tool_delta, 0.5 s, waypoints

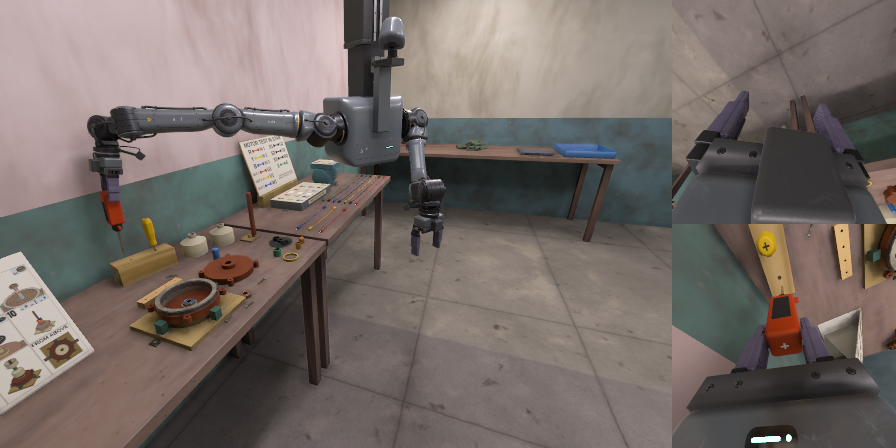R -725 274 950, -11 98 -16, 77 -2 -64, 45. L 302 499 978, 0 100 0, -85 0 -53, 94. Base. Camera 1374, -1 38 93, 100 3 0

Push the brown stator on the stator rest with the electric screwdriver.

R492549479494475533490 L500500500 B500500500
